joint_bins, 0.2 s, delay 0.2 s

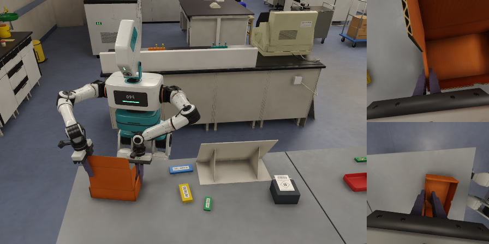R joints 106 11 -110 53 -60 84 -55, 584 -81 184, -4 13 -99, -100 -5 4, 22. L joints 100 30 -119 111 -106 63 -91, 465 119 36, 26 1 -97, 6 -100 1, 9. Torso joints 308. Base. Camera 1526 520 1164, -83 -12 -55, -15 99 1

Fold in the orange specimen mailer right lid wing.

126 123 129 119 128 130 123 11 128 128 128 128 128 128 128 13 128 128 128 128
